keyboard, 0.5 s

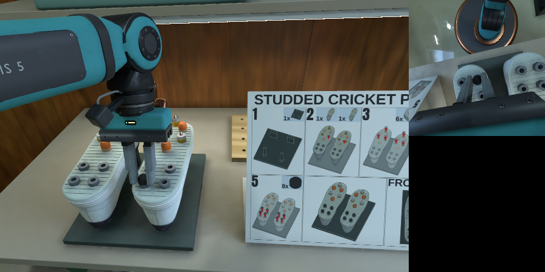R -126 315 352, -2 97 -26, -100 0 9, 20. Base. Camera 478, -3 55 83, 100 5 0

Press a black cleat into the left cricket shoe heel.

> r2 z15
